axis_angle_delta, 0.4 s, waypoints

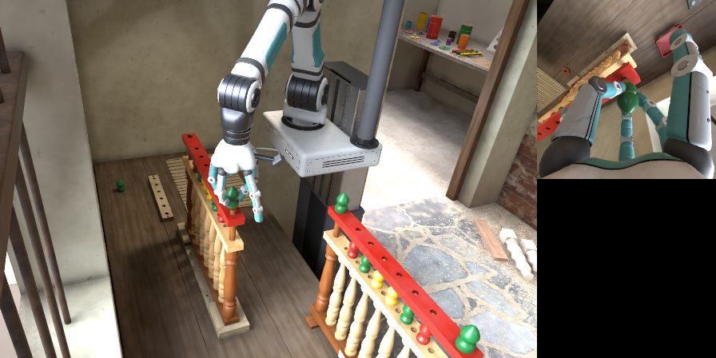R 431 380 436, 1 -1 -100, 100 1 1, 20, tips 0 -16 146, 89 -29 145, 11 16 147, -11 15 146, -99 -32 140. Base. Camera 712 1169 1004, -36 -77 -52, -92 38 7

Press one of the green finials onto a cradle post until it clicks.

position: -0.1 0.0 -0.9; rotation: 0.68 0.73 0.02 0.2; gripper: 0.5; thumb: 0.0 2.9 -2.2; index: 0.1 0.0 -0.1; middle: -1.9 -2.5 -2.2; ring: 1.9 -2.2 -1.9; little: -0.1 0.0 0.0
base: 0.0 0.0 0.0
